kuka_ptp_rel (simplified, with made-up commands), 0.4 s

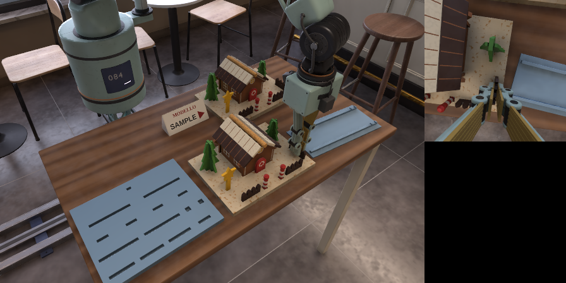R joints -17 51 87 0 42 17, 878 257 46, 1 0 -100, 0 100 0, 6. Torso joints 152. Base. Camera 1289 -324 723, -59 40 -70, 57 82 -1

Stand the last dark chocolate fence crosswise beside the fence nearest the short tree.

PTP_REL {A1 0.02, A2 -0.01, A3 -0.03, A4 0.16, A5 0.09, A6 -0.16}
GRIP(22.4)
